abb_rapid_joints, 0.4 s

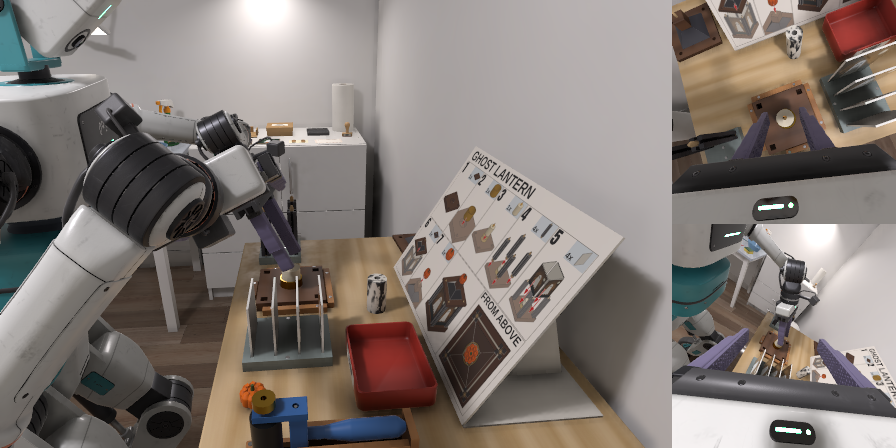R joints 6 57 32 120 -52 92 -65, 338 -244 267, 18 90 -40, 91 0 41, 128. L joints 75 14 -77 114 -125 97 72, 436 -35 79, 41 -15 -90, -34 -94 0, 56. Torso joints 291. Camera 353 -786 469, 21 89 -40, 97 -23 0
T_ROB_R: MoveAbsJ [5.8,56.8,32.1,119.6,-51.8,91.6,-65.2], vmax, fine, tool0;
T_ROB_R: g_MoveTo 128.0;
T_ROB_L: MoveAbsJ [75.1,13.6,-76.9,113.7,-125.3,97.5,72.3], vmax, fine, tool0;
T_ROB_L: g_MoveTo 56.0;
Set_torso [290.7];

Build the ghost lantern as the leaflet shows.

T_ROB_R: MoveAbsJ [5.9,56.8,32.1,119.6,-51.7,91.6,-65.1], vmax, fine, tool0;
T_ROB_L: MoveAbsJ [87.2,19.2,-74.3,114.9,-111.4,99.6,75.9], vmax, fine, tool0;
T_ROB_L: g_MoveTo 35.8;
